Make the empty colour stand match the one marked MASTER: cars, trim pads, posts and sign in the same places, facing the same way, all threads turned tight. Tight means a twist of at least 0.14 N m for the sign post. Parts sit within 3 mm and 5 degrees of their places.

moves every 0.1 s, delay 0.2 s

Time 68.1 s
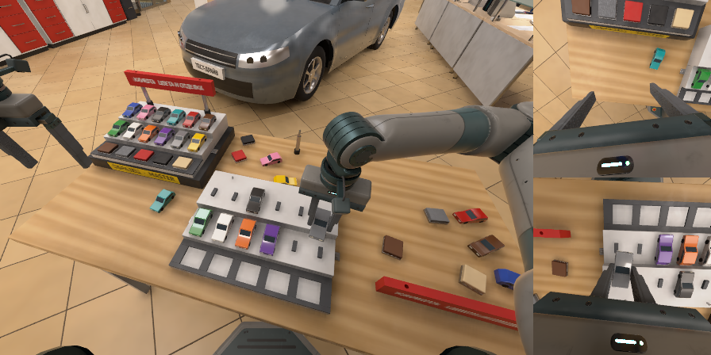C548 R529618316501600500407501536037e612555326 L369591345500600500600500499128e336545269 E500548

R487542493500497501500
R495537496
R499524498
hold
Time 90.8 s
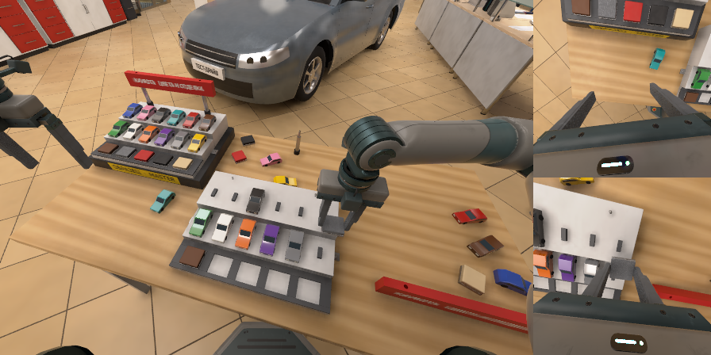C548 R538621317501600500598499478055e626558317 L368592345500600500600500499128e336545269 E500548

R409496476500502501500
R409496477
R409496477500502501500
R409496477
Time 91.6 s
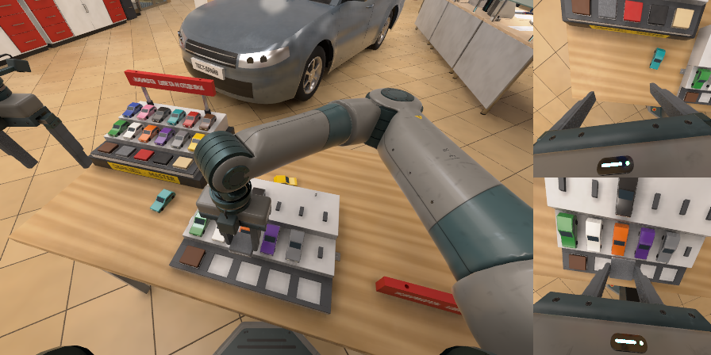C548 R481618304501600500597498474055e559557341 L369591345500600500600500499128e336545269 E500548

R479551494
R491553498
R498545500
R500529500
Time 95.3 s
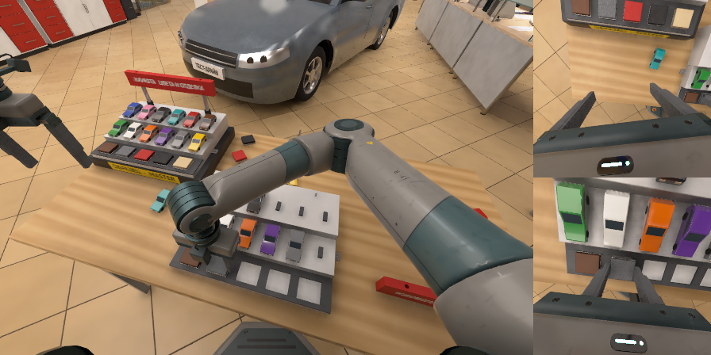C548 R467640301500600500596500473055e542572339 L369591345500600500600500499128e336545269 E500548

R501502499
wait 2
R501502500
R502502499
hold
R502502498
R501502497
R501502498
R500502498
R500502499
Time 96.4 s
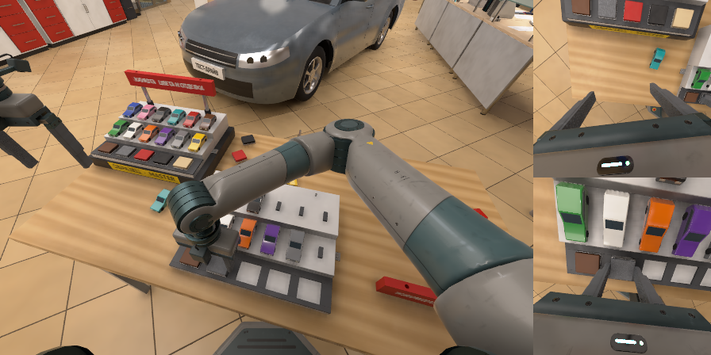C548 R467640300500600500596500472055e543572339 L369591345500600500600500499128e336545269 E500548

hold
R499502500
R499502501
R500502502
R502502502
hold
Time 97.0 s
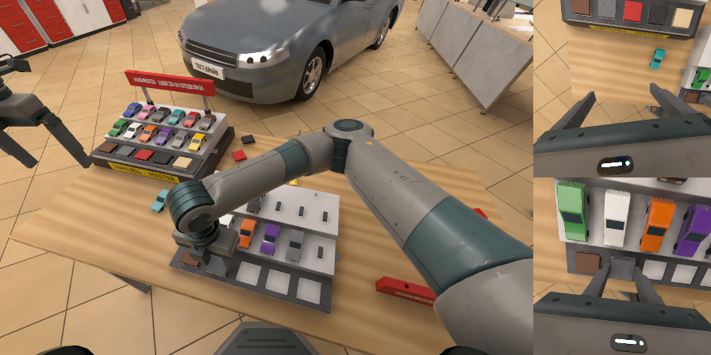C548 R466640300500600500596500473055e542572339 L369591345500600500600500499128e336545269 E500548

R503502501
R504502501
hold
R501500498
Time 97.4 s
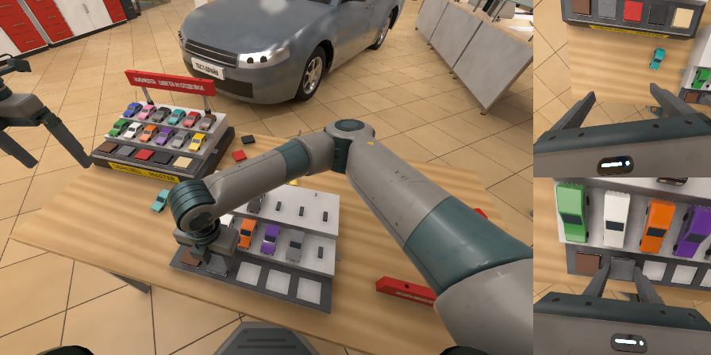C548 R467640301500600500596500472055e543572339 L369591345500600500600500499128e336545269 E500548

R501500498500500500500
R501501498
R501502499
R501503499
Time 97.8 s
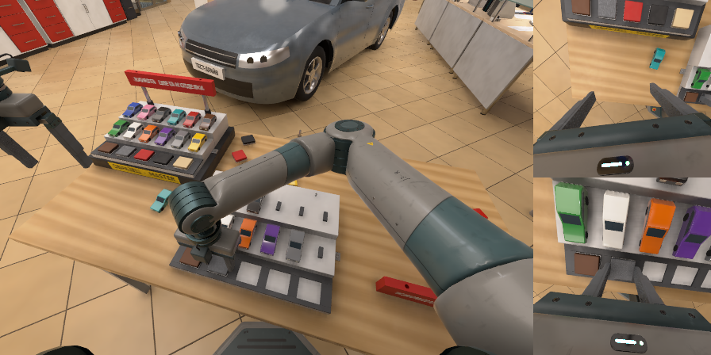C548 R467641301500600500596500473055e543572339 L369591345500600500600500499128e336545269 E500548

R501504499
hold
R501505499
R501504499
R501503499500499500500
R501502499
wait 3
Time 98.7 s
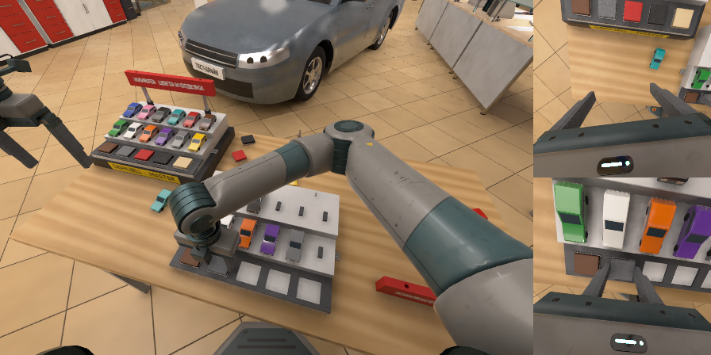C548 R467641301500600500596500473055e543572339 L369591345500600500600500499128e336545270 E500548

R501501500
hold
R502502499
hold
R502502498
hold
R501502498
R500502498
hold
R500502499
hold
R500501500
hold
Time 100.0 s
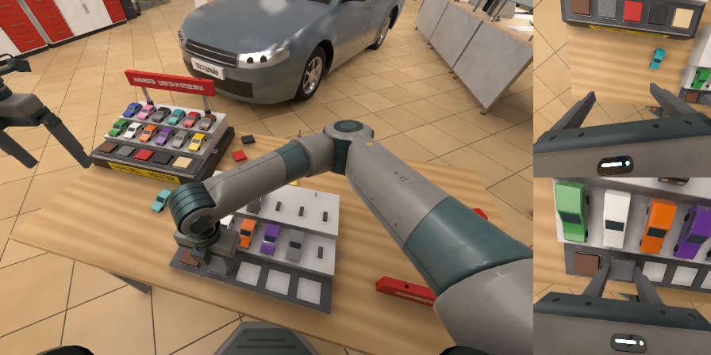C548 R467641301500600500596500474055e542572339 L369591345500600500600500499128e336545269 E500548

R500502501
R501502501
R502502501
R503502501
R504502500
hold
R504502499
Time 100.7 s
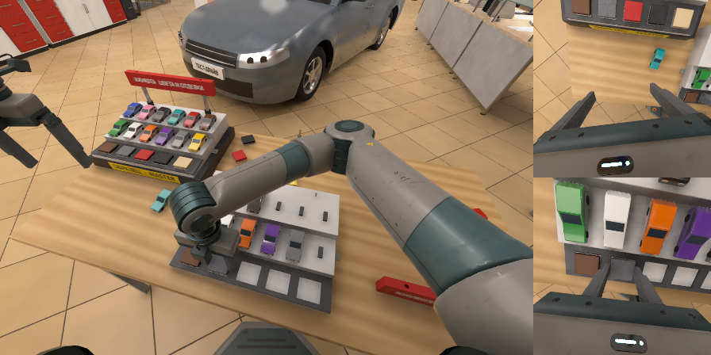C548 R467641301500600500596500474055e543572339 L369591345500600500600500499128e336545270 E500548

R504502498
hold
R504502497
R504502496
R504502495500500499500
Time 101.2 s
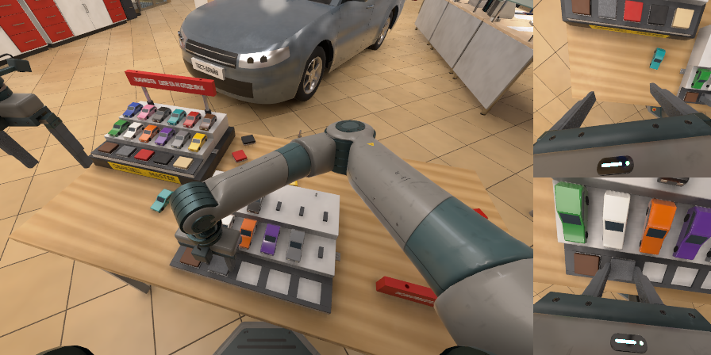C548 R467641301500600500596501473055e544573339 L369591345500600500600500499128e336545270 E500548

R503502495
R502502494
R502502495
R501502497
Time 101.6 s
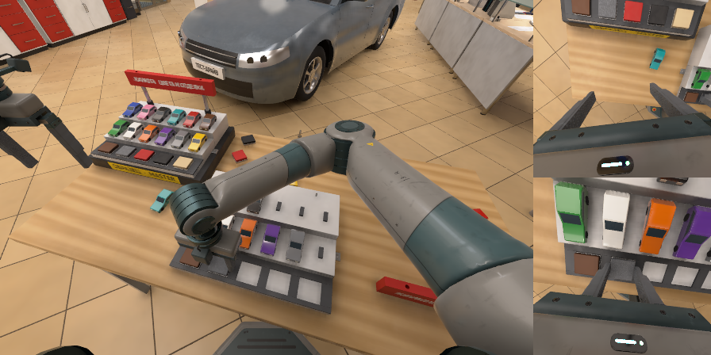C548 R467641301500600501596501473055e543572338 L369591345500600500600500499128e337545269 E500548

R500502498
R499502499
R499502500
R499502501
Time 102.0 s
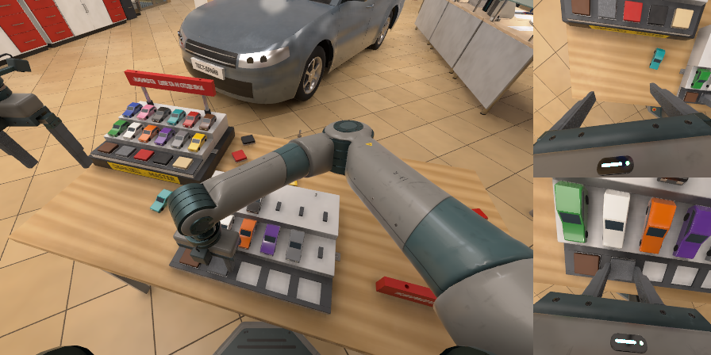C548 R467641301500600501596500473055e542572338 L369591345500600500600500499128e336545269 E500548

hold
hold
hold
hold
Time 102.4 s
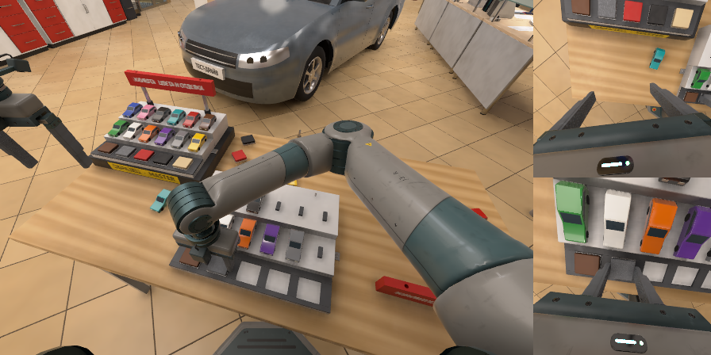C548 R467641301500600500596500473055e542573339 L369591345500600500600500499128e336545270 E500548

R499502501
hold
R498502501
R498502502
R498501503
R498502504
R497501505
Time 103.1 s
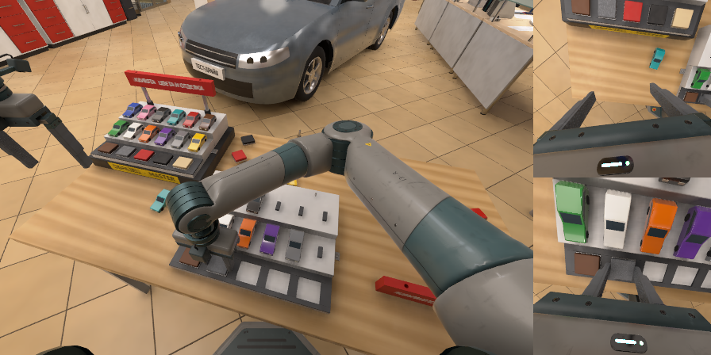C548 R466641301501600500596499473055e542573339 L369591345500600500600500499128e336545270 E500548

R500499499500500500500
hold
hold
R500500499
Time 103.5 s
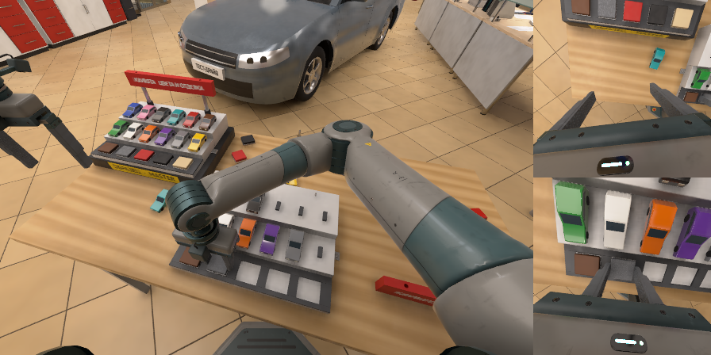C548 R466641302502600499596498473055e542572339 L369591345500600500600500499128e336545270 E500548

hold
R501499499500500500500
hold
hold
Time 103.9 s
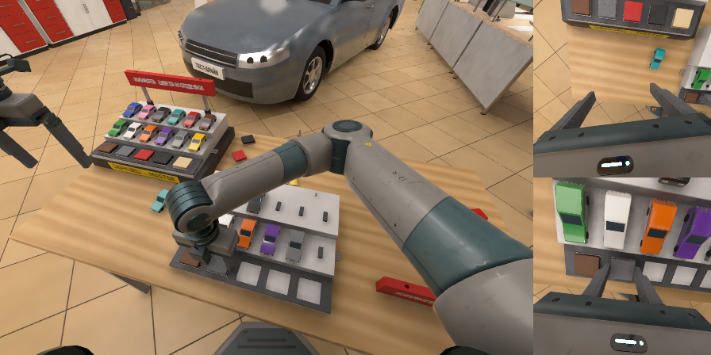C548 R467641301502600500596498473055e542572338 L369591345500600500600500499128e336545269 E500548

hold
R500499499501500502510
R500500499501500503509
hold
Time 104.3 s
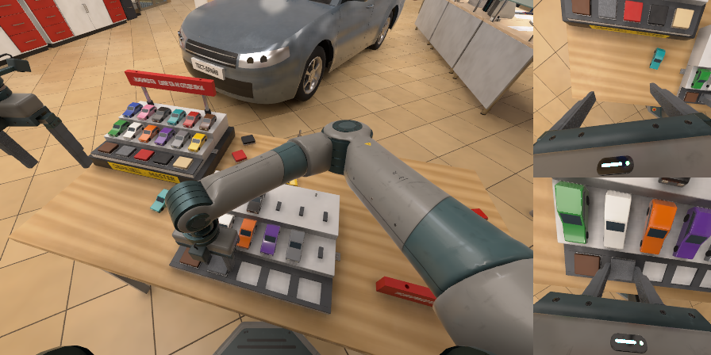C548 R467641301502600499596498473055e542572338 L369591345500600500600500499128e336545269 E500548

hold
hold
hold
hold
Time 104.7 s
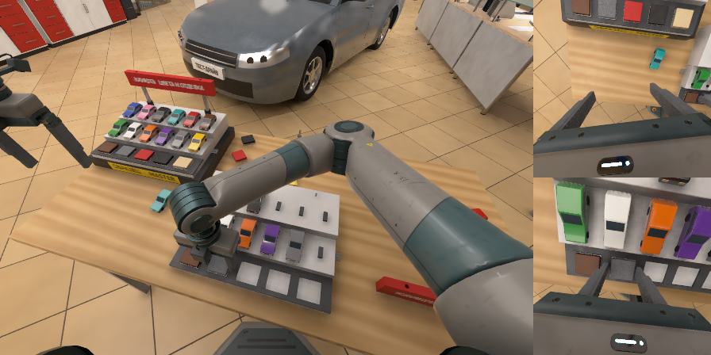C548 R467641301499600500596501473064e543573338 L369591345500600500600500499128e336545269 E500548

hold
R502490499 L507505500500502500460
R506479500500501500500 L515513503500504500460
R517463504500504500500 L527526506500507500460
R531454507500507500500 L538538509500510500482
R551454513500511500500 L548548513500513500500
R568461517500515500500 L555555514500515500500
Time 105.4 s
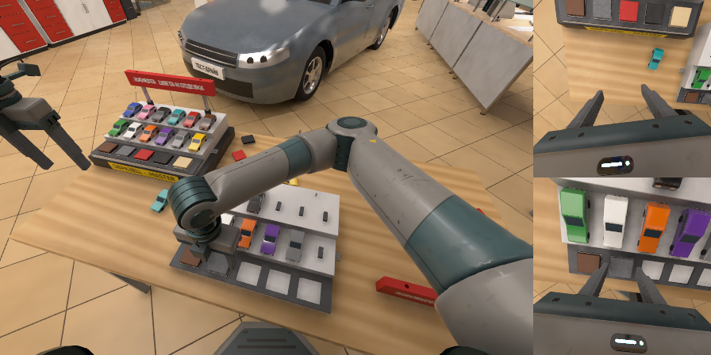C548 R468636301499600500596501472064e544570339 L372595346500600500600500495080e337546271 E500548

R580470520500518500500 L559559516501516500500
R585476521499520500500 L560561515501516500500e519519540
R588479521499520500500 L557558514501516499500e521518540
R588480521499520499500 L552553512500515499500
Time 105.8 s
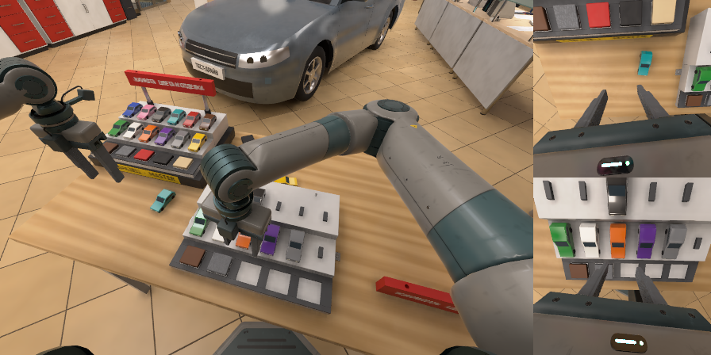C548 R486623306499600501591501459064e564562341 L388611350500600500598500480070e341550281 E500548

R589481521500520499500 L542542510500512499500
R589481521500521499500 L531531508501508500500
R589481522500521499500 L519518504501505500500
R589481521500521499500
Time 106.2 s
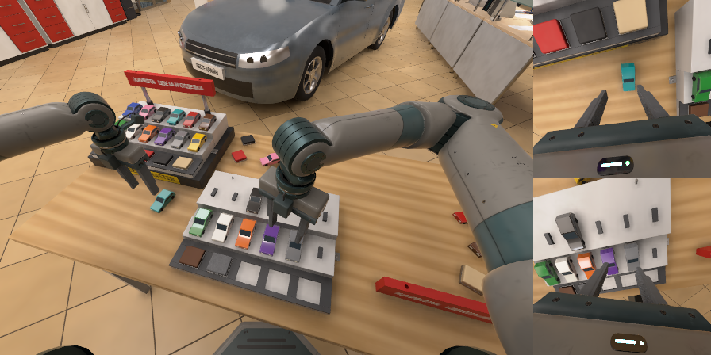C548 R513617313498600500580501440064e596557334 L404629355500600499594500465070e347556292 E500548

R589481521500520499500
R588481521500520499500 L502500499
R588481522500520499500
R588481522500521499500
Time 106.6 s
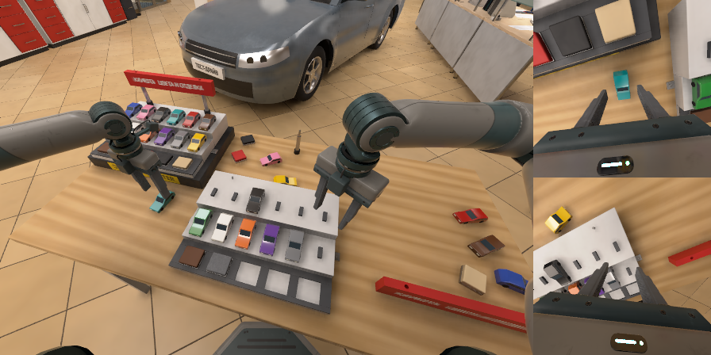C548 R541611320499600500564501423064e626553317 L409634356500600500592500461070e349558296 E500548

R588482522500521499500e551491431
R588481522500521499500
R588481522500520499500
R588481522500520499500
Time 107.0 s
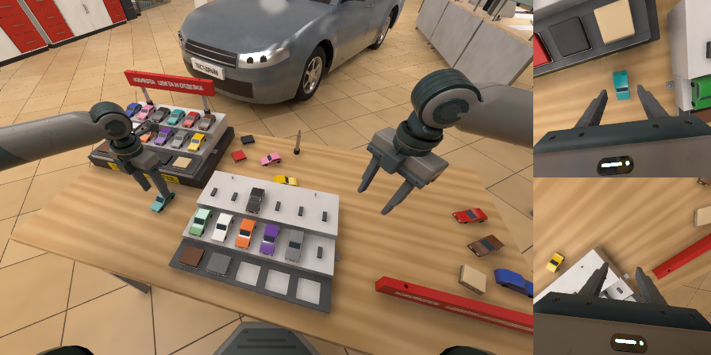C548 R568605327499600500545501411064e646550294 L409634356500600500592500461070e349558296 E500548

R588481522500520499500
R587481522500520499500
R583482521500519499500
R576484519500518499500
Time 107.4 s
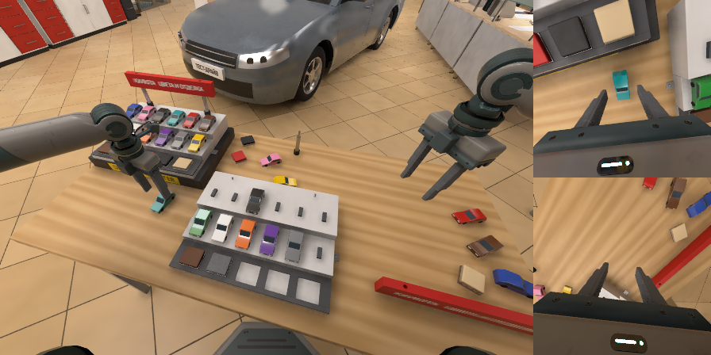C548 R596600334498600500525500403064e656549275 L409635356500600500592500461070e349558296 E500548

R562487515501515499500
R546490511501511499500
R528493507
hold
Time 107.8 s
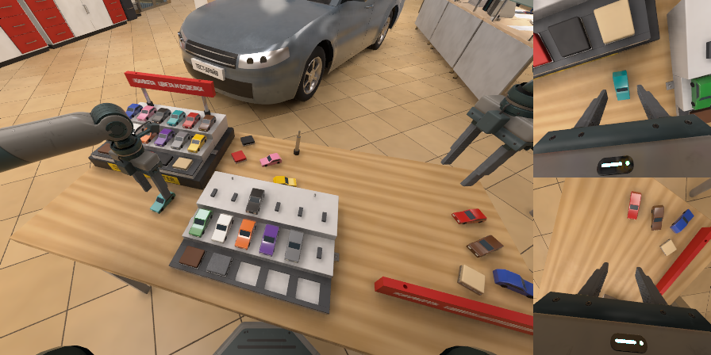C548 R621595340498600500505500400064e659549267 L409635356500600500592500461070e349558296 E500548

R504498502500501499500
hold
hold
R500499499
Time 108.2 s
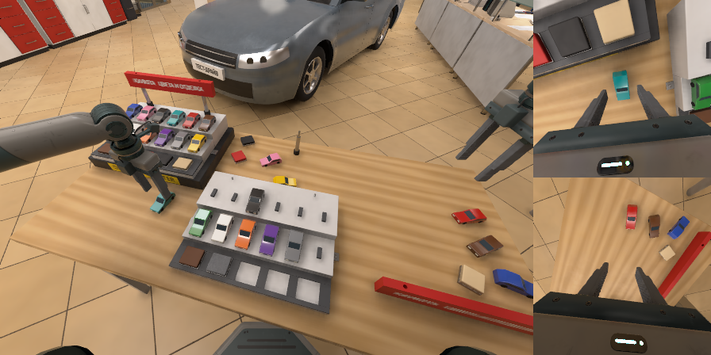C548 R628594342498600500500500400064e659549266 L409635356500600500592500461070e349558296 E500548

hold
hold
R499499499 L499499499
R498499499 L498499499
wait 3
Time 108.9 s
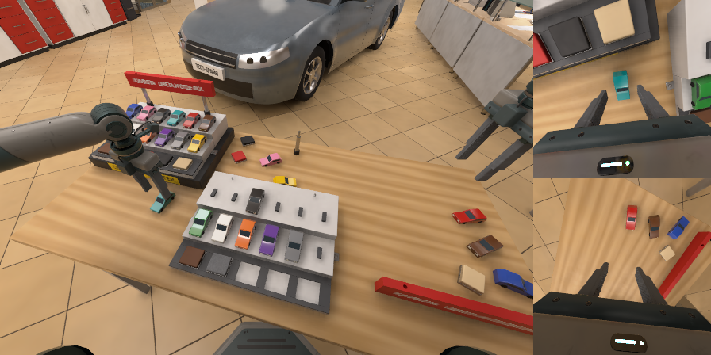C548 R628594342499600500499500400064e659549266 L409635356500600500592500461070e349558296 E500548

hold
L500506499
L500513499
L500524499
L499530499
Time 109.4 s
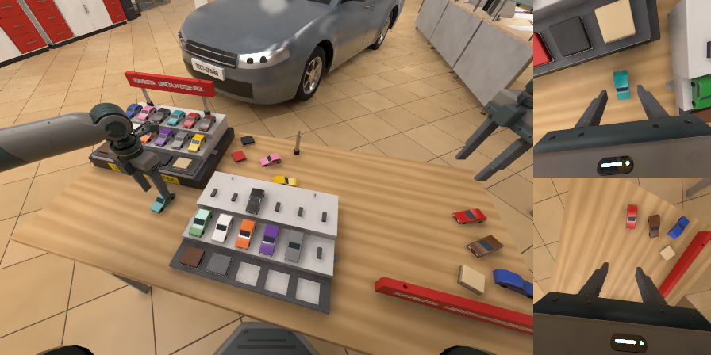C548 R628594342499600500499500400064e659549266 L408635356500600500592500461070e348559296 E500548

L499530498
L500525499
L500516499
hold
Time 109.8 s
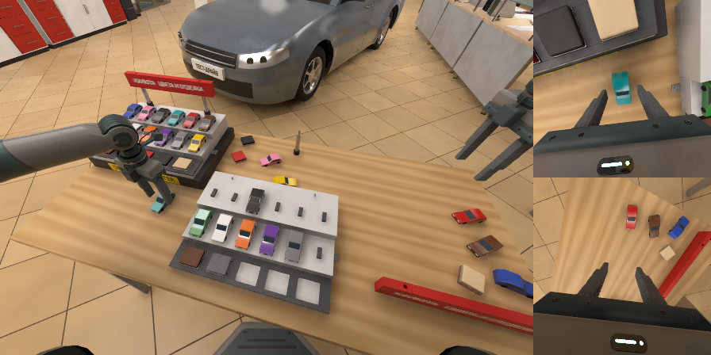C548 R628594342499600500499500400064e659549266 L408643356500600500592500461070e349562296 E500548

hold
hold
hold
L500500499500500500460
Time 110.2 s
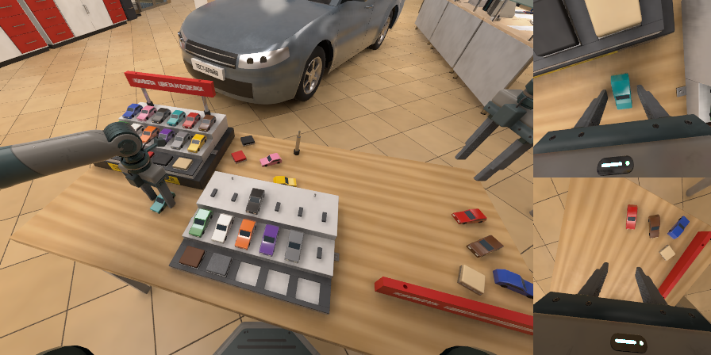C548 R628594342499600500499500400064e659549266 L408647356500600500592500461070e349564296 E500548

L500500499500500500460
L500500499500500500460
L500499499500500500490
L500499499500500500490
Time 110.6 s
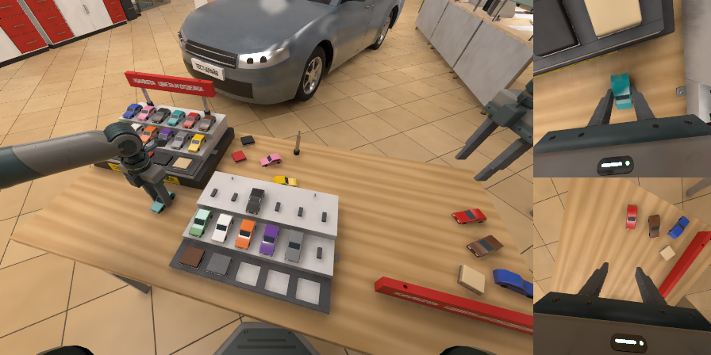C548 R628594342499600500499500400064e659549266 L408648356500600500592500461037e349564296 E500548

L500499499500500500490
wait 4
L501490498
L506479498
L518463496
L533452494500499500500
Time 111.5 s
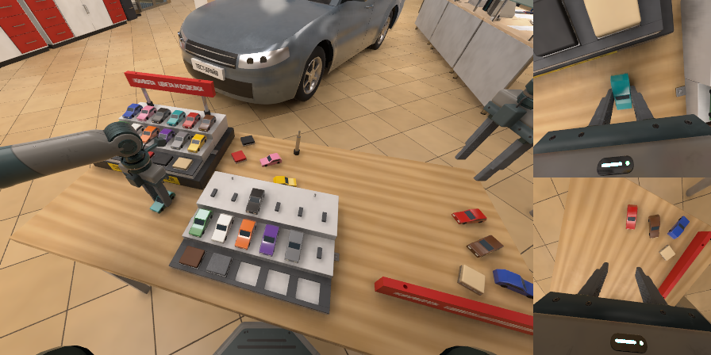C548 R628594342499600500499500400064e659549266 L409646356500600500592500461037e350564296 E500548

L550445491500498500500
R500499499 L563446489500497500500e526481536
Re499498501 L575454487499497500500e536482545
L582465485499497500500e546485551
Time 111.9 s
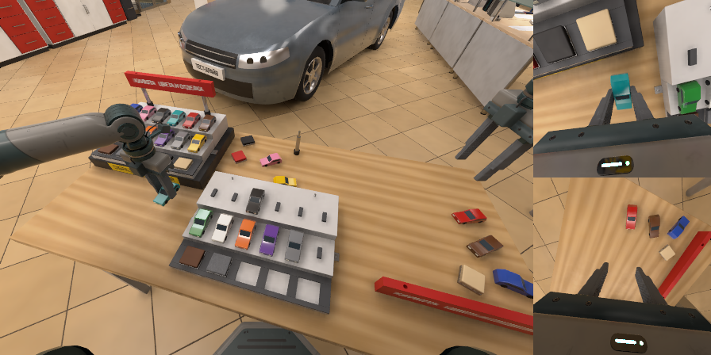C548 R628594342499600500499500400064e659549266 L420632354500600501592500462037e352560300 E500548

L587476484499497499500e554490553
L589484484500497499500e561493553
L590488484500497499500
L591489484500496499500
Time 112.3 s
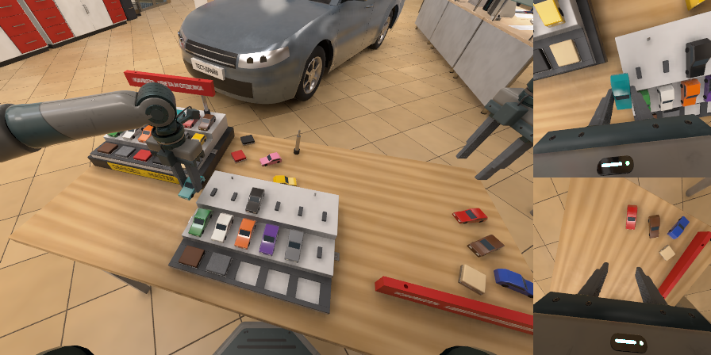C548 R628593342499600500499500400064e659547266 L445620350500600500594500465037e365554315 E500548

L591490483500496499500
L591491483500496499500
L589493484500497499500
L585496484500497499500
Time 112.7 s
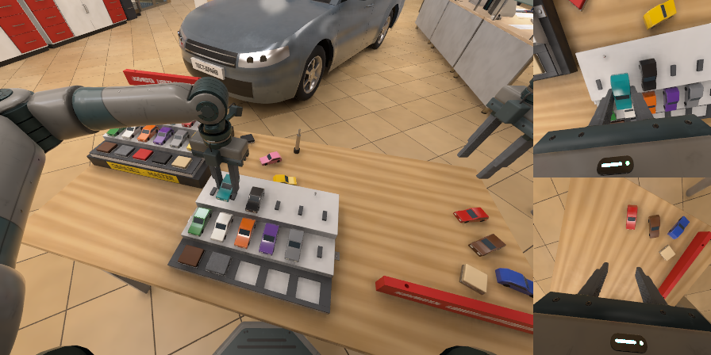C548 R628592342499600500499500400064e659547266 L474616345500600500595500469037e387551331 E500548

L571508487
L554520490500498499500e553512512
L533529493
L517530496
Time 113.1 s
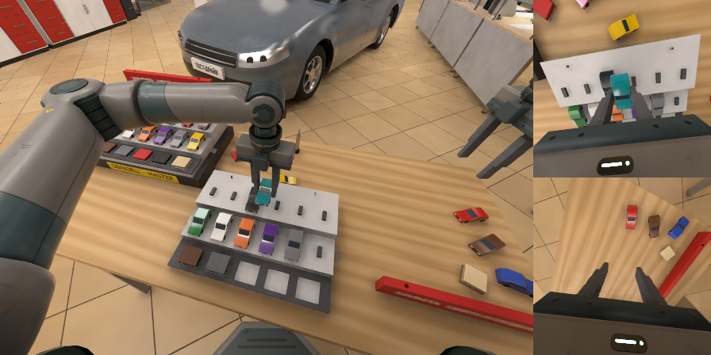C548 R627592342499600500499500400064e659547266 L499616340499600500596500472037e412551340 E500548

L506522497
L501512499
hold
hold
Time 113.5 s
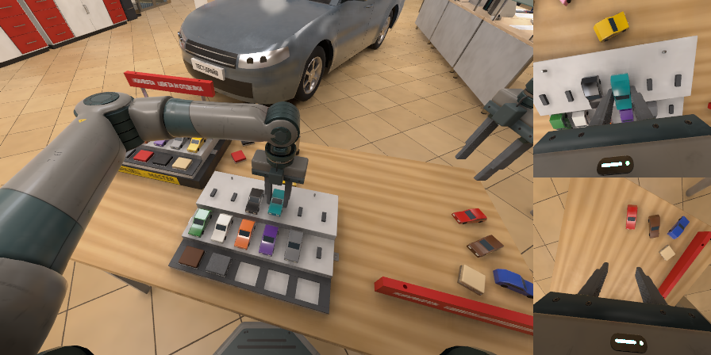C548 R627593342499600500499500400064e659547266 L506627339500600499596500473037e421558341 E500548

L499499499
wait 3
L499499499
L499500500501499500500
L499502500
L499504500
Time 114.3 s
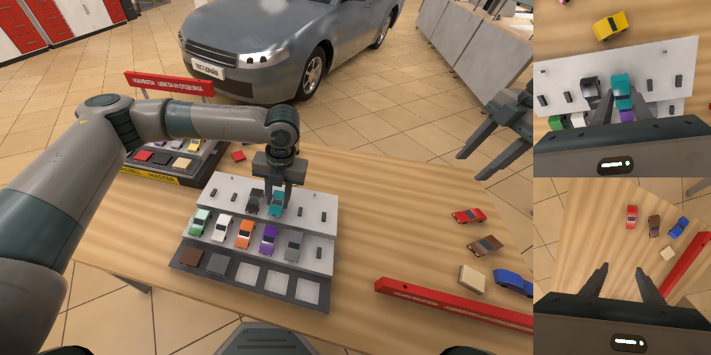C548 R627593342499600500499500400064e659547266 L506627339500600500596500473037e421559341 E500548

L499506500
L499507499
L499507499
L499506499
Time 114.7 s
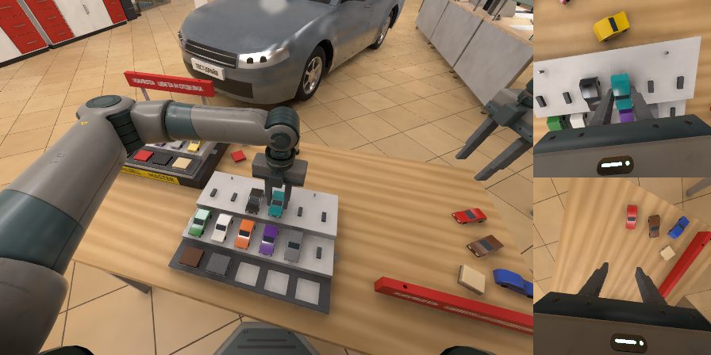C548 R627593342499600500499500400064e659547266 L506629340500600500596500474037e421559341 E500548

L499505499
L499502499
hold
L499500499500500500515
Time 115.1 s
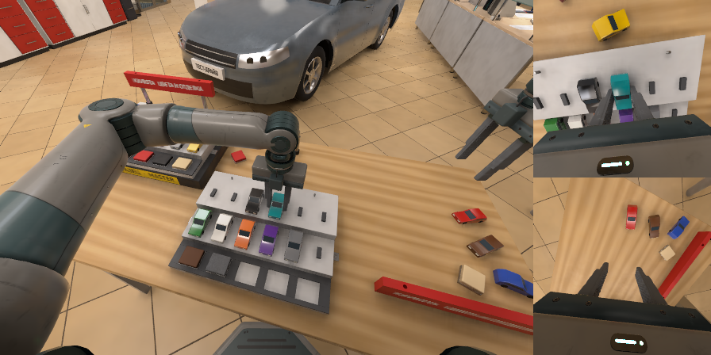C548 R627593342499600500499500400064e659547266 L506631340500600500596500474037e421561341 E500548

hold
hold
hold
hold
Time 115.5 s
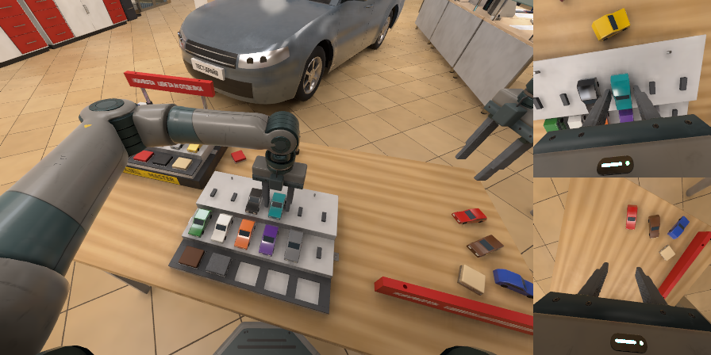C548 R627593342499600500499500400064e659547266 L506631339500600500596500474052e421561341 E500548

hold
L499490499
L499480500
L499467501500502500500
L500459503500504500500
L502463509500511500500
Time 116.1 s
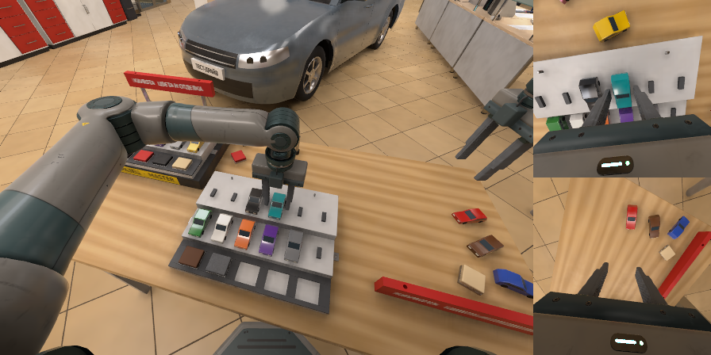C548 R627593342499600500499500400064e659547266 L506628340500600500596500474052e421560341 E500548

L504472517500518500508
L506486527500529500500
L508496536500537500500
L509502543500544500500
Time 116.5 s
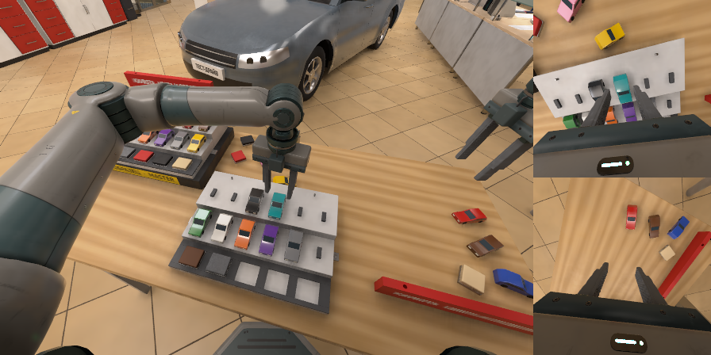C548 R627593342499600500499500400064e659547266 L507617343500600500592500461061e421553342 E500548

L510505546501547500500
L510507548501549500500e520502502
L511509548501549500500e524502502
L510512546501546500500e522503501
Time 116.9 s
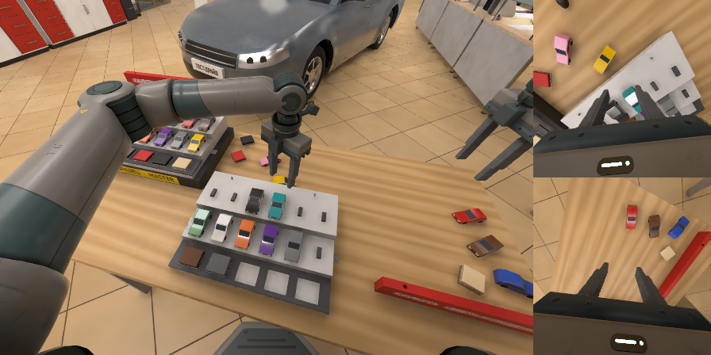C548 R627593342499600500499500400064e659547266 L510618357500600499565500424060e425553342 E500548

L509514541501542499500
L506515533502534499500
L505514524502526499500
L502510515
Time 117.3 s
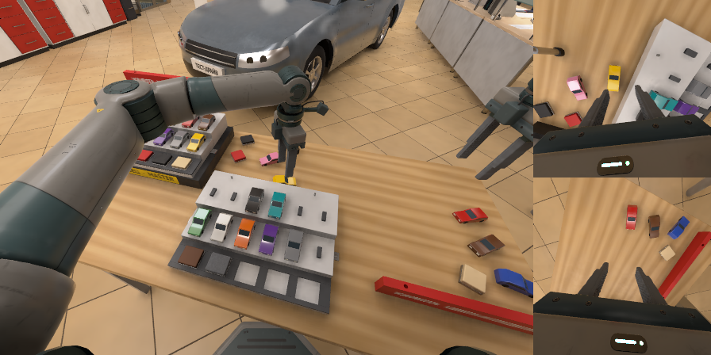C548 R627593342499600500499500400064e659547266 L514621371500600499521499402060e432553343 E500548

L501505507501508500500
hold
hold
hold
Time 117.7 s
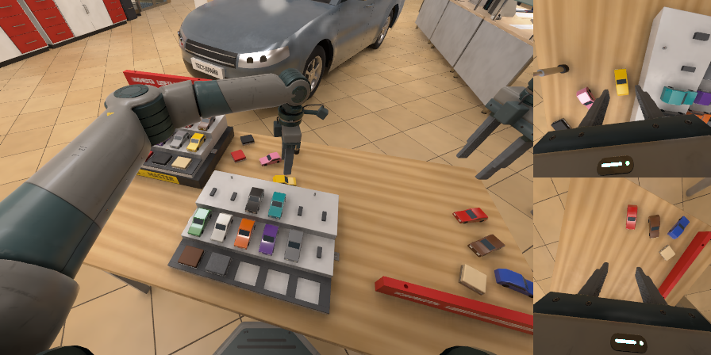C548 R627592342499600500499500400064e659547266 L515624376500600500503500400060e436555343 E500548

hold
L499510498500501500500
L499522498500502500500
L499540498
L499551498
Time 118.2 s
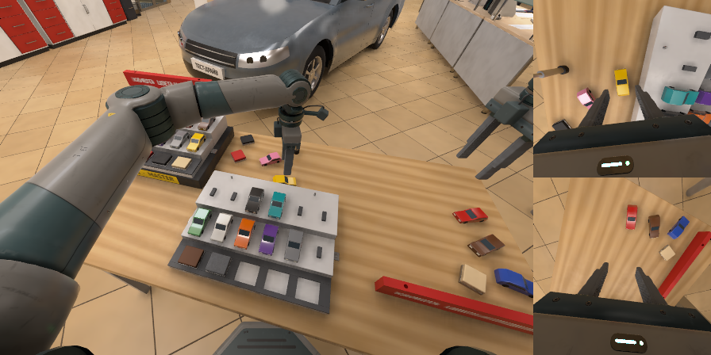C548 R627592342499600500499500400064e659547266 L515626376500600500502500400060e436555343 E500548

L499552498e506529497
L499544499
L499528499
hold
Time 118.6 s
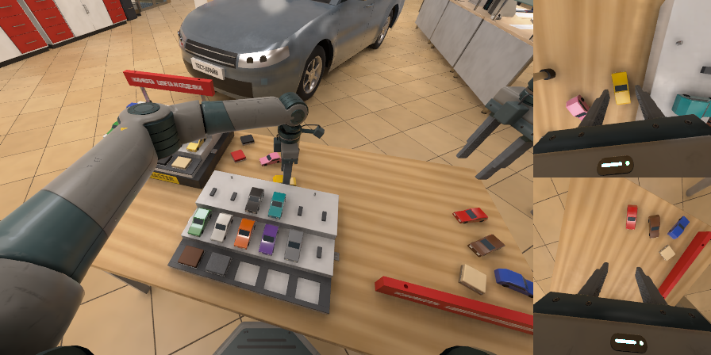C548 R627593342499600500499500400064e659547266 L515641376500600499501499400060e437564342 E500548

hold
hold
hold
hold
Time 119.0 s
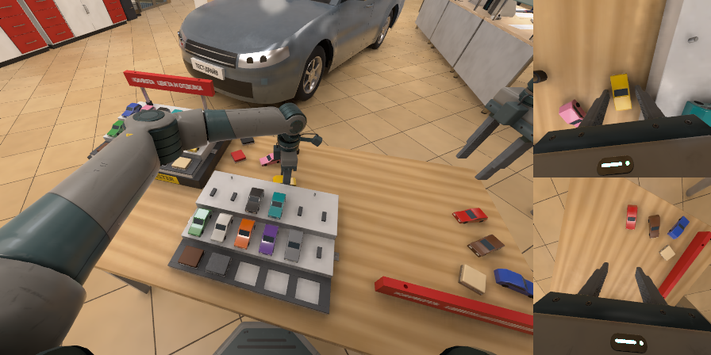C548 R627593342499600500499500400064e659547266 L515646376500600500501500400060e437568342 E500548

L499499499500500500460
L499499499500500500460
L499499499501500500460
L499499499501500500490
L499499499500500500490
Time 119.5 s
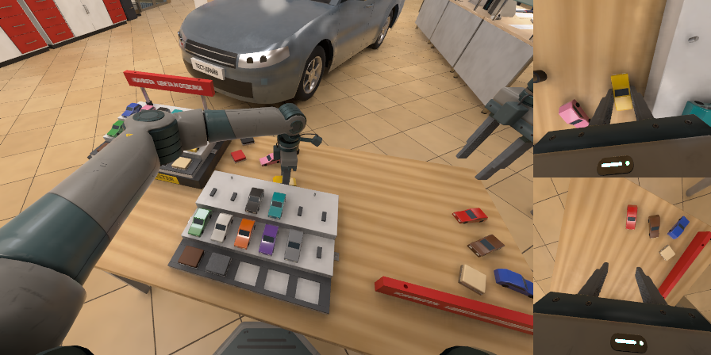C548 R627593342499600500499500400064e659547266 L515646376500600500501500400037e437568342 E500548

L499499499500500500490
hold
hold
hold
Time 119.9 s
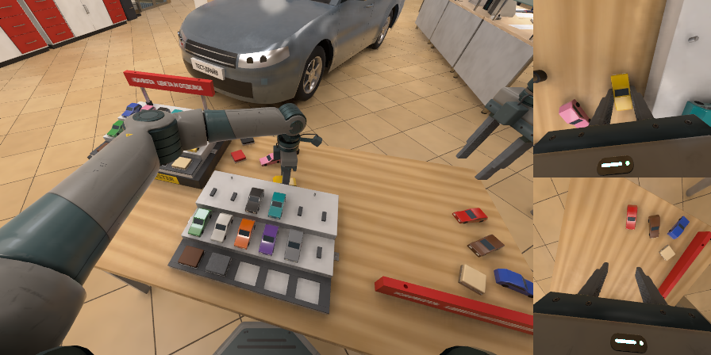C548 R627593342499600500499500400064e659547266 L515646376500600500501500400037e437568342 E500548

hold
L499490499
L499478499
L499459499
L499444498
L500436496500502500500
